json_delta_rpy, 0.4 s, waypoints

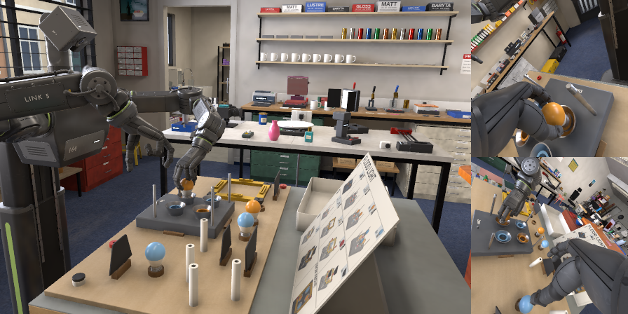R 486 -265 249, 0 0 -100, 73 68 0, 68, tips 13 -1 105, 20 80 105, 5 79 105, -8 34 55, -18 33 50. L 467 9 108, 0 1 -100, 45 89 1, 37, tips 12 -15 105, 20 -64 105, 5 -65 105, -9 -35 47, -18 -35 43. Base. Camera 860 -964 476, -23 94 -26, 97 25 3

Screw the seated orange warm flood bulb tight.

{"right": {"position": {"x": -0.3, "y": 0.2, "z": 0.1}, "thumb": {"thumb_x": 0.1, "thumb_y": 0.7, "thumb_z": -0.4}, "index": {"index_x": 0.0, "index_y": 0.1, "index_z": 0.0}, "middle": {"middle_x": 0.0, "middle_y": 0.1, "middle_z": 0.0}, "ring": {"ring_x": 0.0, "ring_y": 0.1, "ring_z": 0.0}, "little": {"little_x": 0.2, "little_y": -0.1, "little_z": 0.0}}, "left": {"position": {"x": -0.6, "y": -0.5, "z": 0.4}, "rotation": {"roll": -0.5, "pitch": -0.1, "yaw": -9.6}, "grip": 0.28, "thumb": {"thumb_x": 1.5, "thumb_y": -12.2, "thumb_z": -2.1}, "index": {"index_x": -0.7, "index_y": 7.2, "index_z": -1.0}, "middle": {"middle_x": 0.4, "middle_y": 6.3, "middle_z": -0.9}, "ring": {"ring_x": -0.3, "ring_y": 0.7, "ring_z": 0.5}, "little": {"little_x": 0.3, "little_y": 0.0, "little_z": -0.2}}, "base": {"forward": 0.0, "left": 0.1, "turn_left": 0.0}}
